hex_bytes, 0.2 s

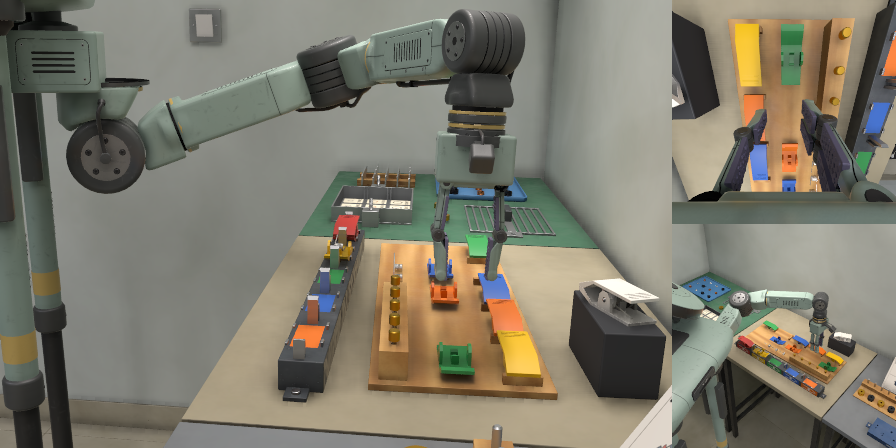R 153 249 808, -3 100 -7, -100 -2 9, 44. Base. Camera 350, 0 25 97, 100 -1 0

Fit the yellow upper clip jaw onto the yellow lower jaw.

9C46C288B803797801A20800800800
